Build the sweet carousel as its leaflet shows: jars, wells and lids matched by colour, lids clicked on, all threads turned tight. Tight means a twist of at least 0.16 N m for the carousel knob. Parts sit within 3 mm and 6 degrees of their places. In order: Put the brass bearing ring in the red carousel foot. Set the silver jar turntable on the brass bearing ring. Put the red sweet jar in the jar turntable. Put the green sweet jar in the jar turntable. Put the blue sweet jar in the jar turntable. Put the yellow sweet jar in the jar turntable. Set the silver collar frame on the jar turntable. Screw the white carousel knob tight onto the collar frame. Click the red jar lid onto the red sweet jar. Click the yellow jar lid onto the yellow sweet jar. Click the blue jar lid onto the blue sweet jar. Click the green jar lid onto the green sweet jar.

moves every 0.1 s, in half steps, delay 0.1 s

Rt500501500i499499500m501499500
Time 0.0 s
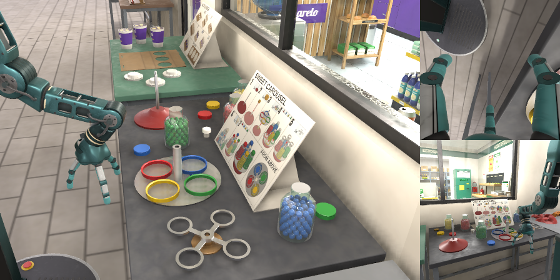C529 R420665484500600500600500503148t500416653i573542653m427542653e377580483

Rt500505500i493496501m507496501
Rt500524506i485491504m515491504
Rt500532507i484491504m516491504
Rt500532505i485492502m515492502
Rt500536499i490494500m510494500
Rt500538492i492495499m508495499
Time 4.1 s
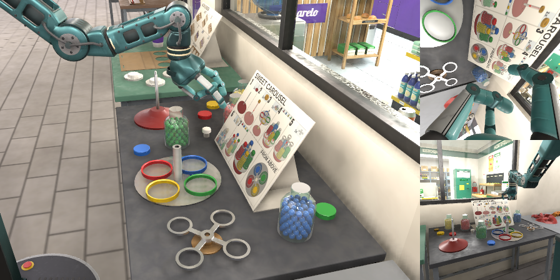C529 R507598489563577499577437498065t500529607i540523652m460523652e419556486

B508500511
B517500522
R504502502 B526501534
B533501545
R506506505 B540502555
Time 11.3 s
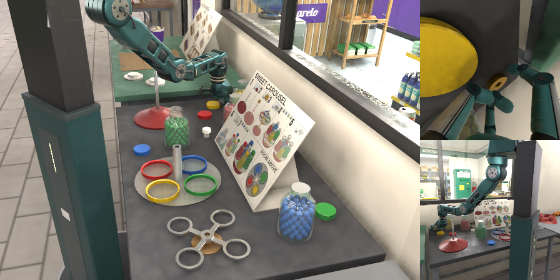C529 R524668650543578546554437556063t500529607i539523652m461523652e467607582

Ri488493500m512493500
Ri487493499m513493499
Ri487493499m513493499
Ri486492498m514492498
Ri486492497m514492497
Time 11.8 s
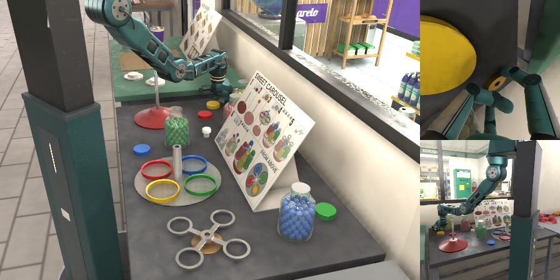C529 R525668650544577546553437556046t500529607i528516655m472516655e467607582

hold
hold
R500504500
R500496500e501486502
R500484500e501472502
R501466502e501460502
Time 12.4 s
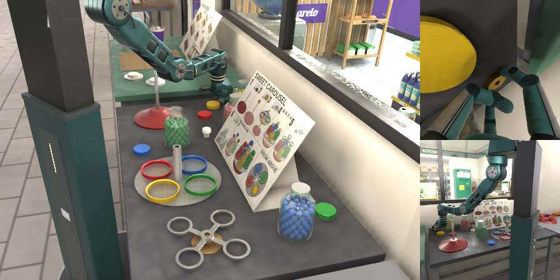C529 R524667650543578546554437556045t500530607i527516656m472516656e467606582

R500452500e500458500
R499442498e499458498
R499444498e499458498
R500452500e500458500
R500460500e500458500
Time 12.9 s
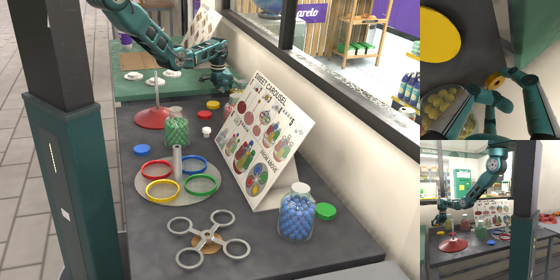C529 R524655650543578546554437556045t500530607i527516656m472516656e467596582

R500460500e500458500
R500458500e500458500
R500458500e500458500
R500456500e500458500
R500456500e500458500
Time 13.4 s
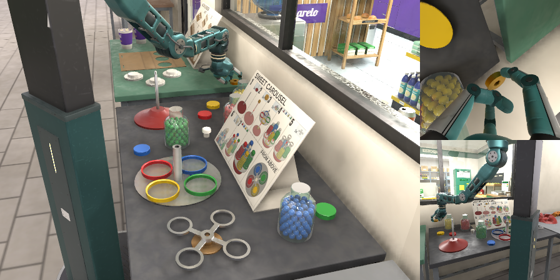C529 R525644650543578546554437556045t500529607i527516656m472516656e467585582

R500458500e500458500
R500458500e500458500
R499458498e500458500
R499454498e499456498
R499454498e500454500
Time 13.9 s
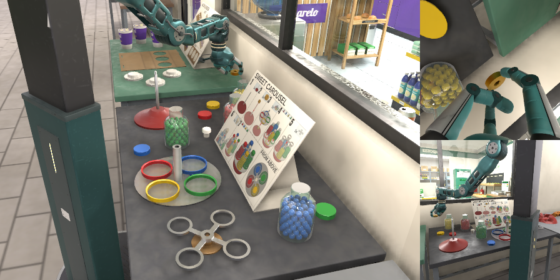C529 R525633650543578546554437556045t500529607i527516656m472516656e467574582

R500454500e500454500
R500462500e501456502
R500472500e501460502
R500486500e500474500
R500494500
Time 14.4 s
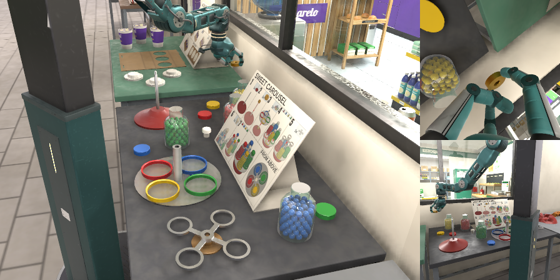C529 R524624650543578546554437556045t500530607i527516656m472516656e467562582

hold
hold
hold
B500500500
B495500505
B482500519
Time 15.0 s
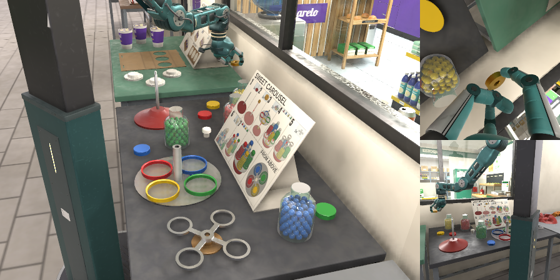C529 R525623650543578546554437556045t500530607i527516656m472516656e467561582

R497496499 B466499538
B457497556
R485488493 B458497557
B469497544
B485498525
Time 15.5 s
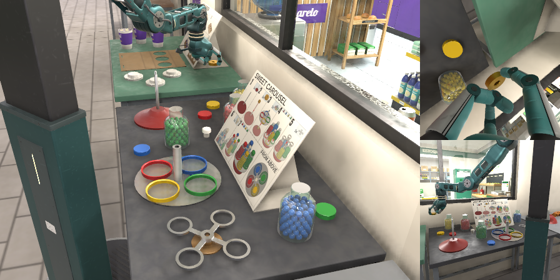C529 R498622646538577550547437562045t500529607i527516656m472516656e451561575

R514510510
R518512512
R511506505
hold
hold
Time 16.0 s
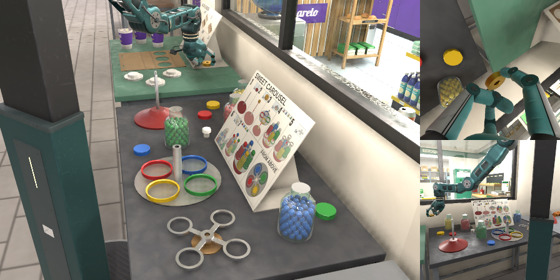C529 R494624649536578551545438564045t500529607i527516656m472516656e446561574

hold
hold
hold
hold
R499498498500498500500 B500500500
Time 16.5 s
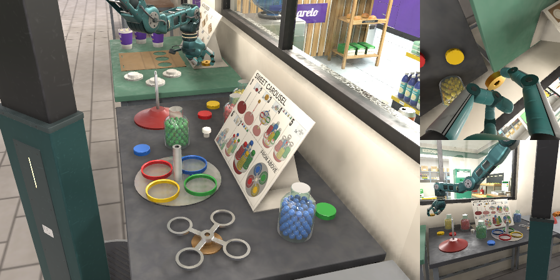C529 R494624648536578551545437563045t500530607i527516656m472516656e447561573

R493492493500486500500
R489490491500474500500
R489490491502466499500
R489492491500462500500
R489490491500460500500
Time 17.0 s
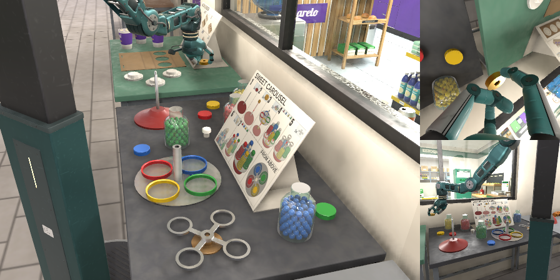C529 R491622647526578557532437571045t500530607i527516656m472516656e447563571

R488488489500460500500
R486490487500460500500
R486488487500460500500
R488488489502460499500
R488488489502460499500
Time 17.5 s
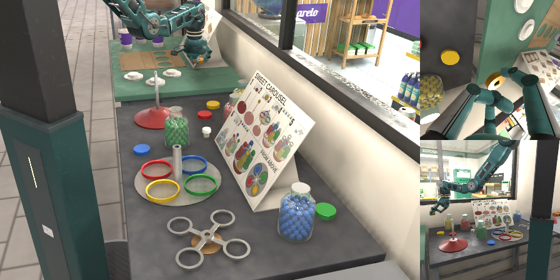C529 R488619644504578563505437578045t500529607i527516656m472516656e448565568

R488488489500460500500
R486488487500460500500
R485488489500460500500
R484488487500460500500
R484486487500460500500
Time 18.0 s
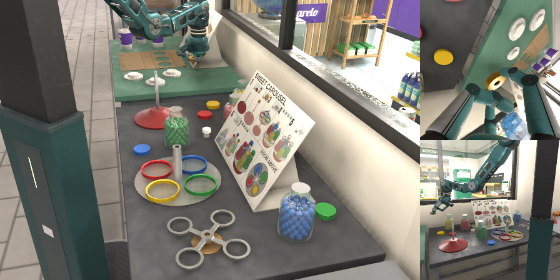C529 R483616641482578560477437574045t500530607i527516656m472516656e450565567

R485486486501460502500
R483486485501460502500
R481488484500460500500
R480488482500460500500
R480488482500460500500
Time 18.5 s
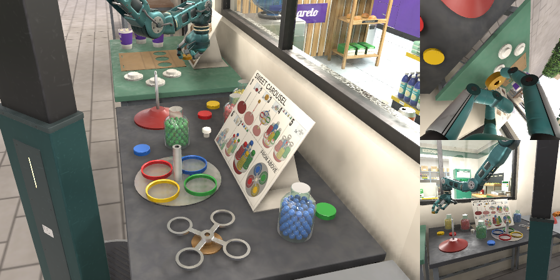C529 R478613637461577550453437561045t500530607i527516656m472516656e451563567

R479486480500460500500
R476488480500460500500
R474490477501460502500
R473492475501460502500
R472494471500460500500
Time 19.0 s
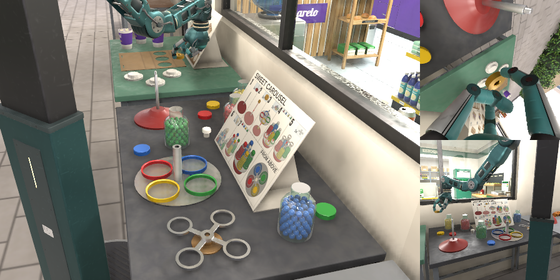C529 R472611631445577533434436540045t500529607i527516656m472516656e451563567

R467496467500460500500
R465500463500460500500
R462500463500460500500
R460502460500458500500
R462504458500460500500
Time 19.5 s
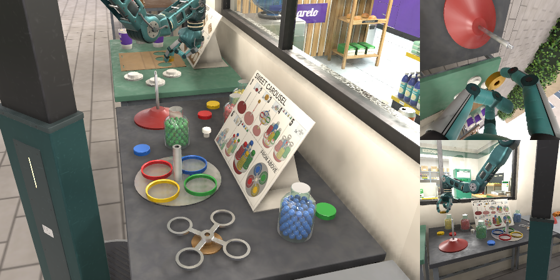C529 R463610621438577512424437514045t500529607i527516656m472516656e448567565

R460506457500460500500
R460506457500460500500
R465506463500466500500
R472504471500474500500
R483502483500484500500
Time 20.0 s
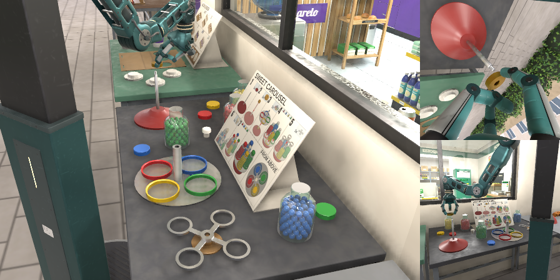C529 R454612610438578491423437488045t500530607i527516656m472516656e441572560

hold
hold
hold
R503518501
R504534499
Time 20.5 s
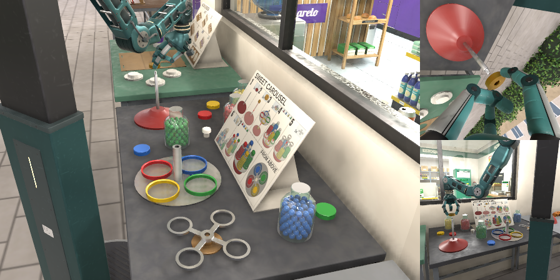C529 R453612608438578488424437484045t500530607i527516656m472516656e440573559

R503542498
R502542499
R500558500
R500580500
R500598500
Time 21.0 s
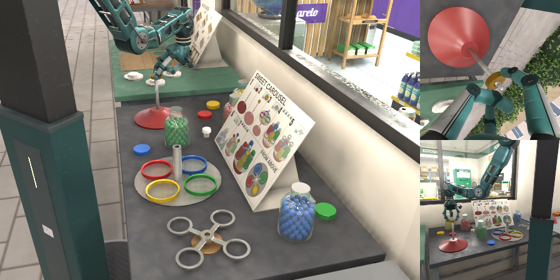C529 R453625608438578487424437485045t500529607i527516656m472516656e439574558

R500604500
R500604500
R501596502
R501576502
R501552502
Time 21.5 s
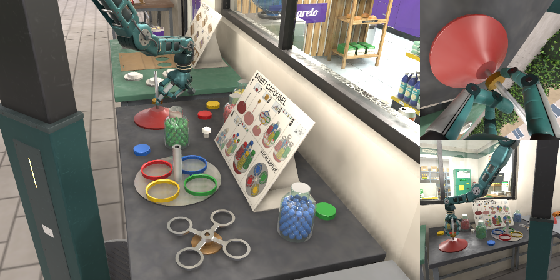C529 R453651608438577487424436485045t500530607i527516656m472516656e441572561

R502526499
R500508500
hold
R500500500
Rt500487522
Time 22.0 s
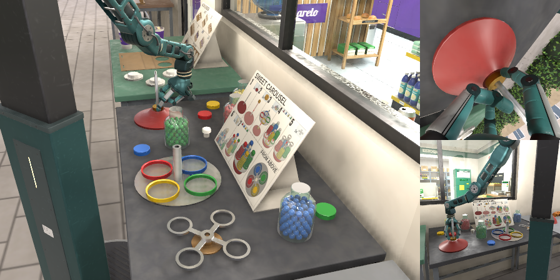C529 R453656608438578488424437485045t500530607i527516656m472516656e443569564

R500500500500502500500t500454543i490494496m510494496
R504496499t500448540i494497495m507496495
R522476504t500457523i499499495m502499495
R542460508t500453515i505503495m495503495
R555446509t500467506i511506499m489507499
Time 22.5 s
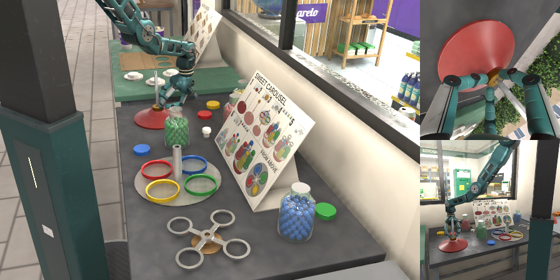C529 R456653609438578489424437485033t500480650i524514651m476514651e444569563

R559438505t500484501i510506501m490506501
R544440482499504496500t500497500
R526446457500508490500
R514448437501512487500i501501501
R516442425501514487500
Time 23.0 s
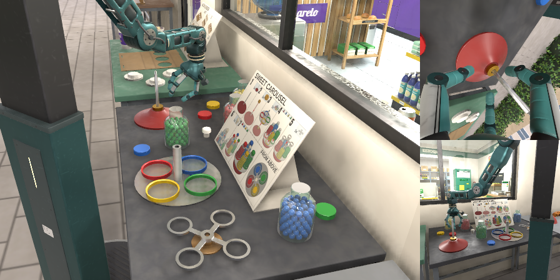C529 R467638605442581491420441488065t500458653i535520652m465520652e446571559

R520440416500516486500
R522442409500518483500
R523446404500520483500
R523454396497520482500
R522462395497520482500
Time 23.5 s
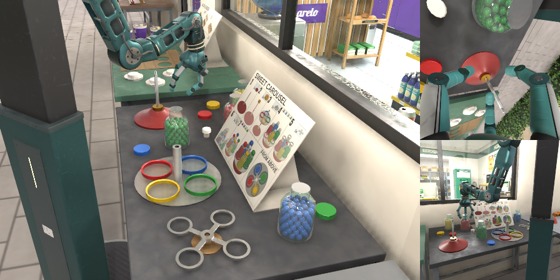C529 R474624583454589502411454501065t500458653i536521653m465520652e437581541

R518472393497520482500
R514480390496520483500
R510490388495522482500
R508498388495522482500
R502506387493522483500
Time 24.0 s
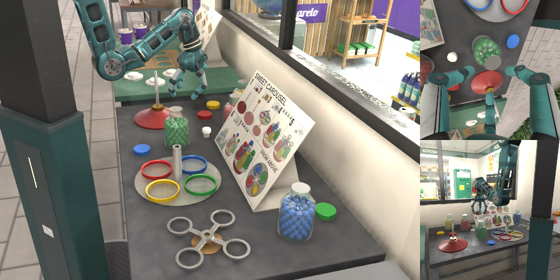C529 R479618555471595507407470519065t500458653i536521653m465520652e427585528

R499514386493520483500
R497522390491520484500
R494528392491522484500
R494530392491522484500
R494532392491520484500
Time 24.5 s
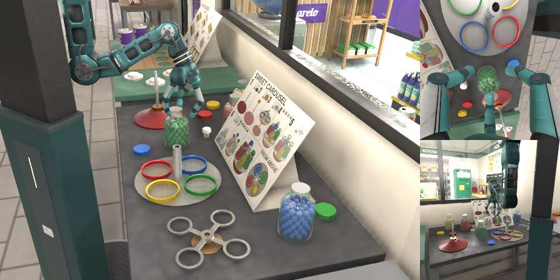C529 R479623526486599507409484538065t500458653i536521653m465520652e411586521

R492536394490520485500
R491536399490520485500
R494530414491518487500
R496524435493514490500
R498514462
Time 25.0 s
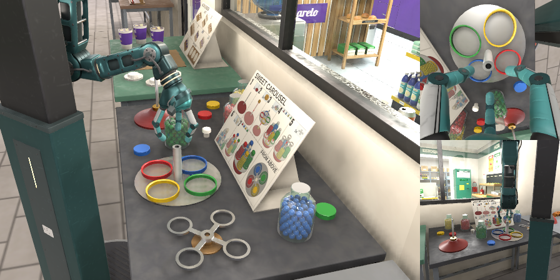C529 R478631501498600502416498554065t500458653i536521653m465520652e401584525

hold
R500502500497500499500
hold
R500500500
R500506500t500504500i497498500m502499501
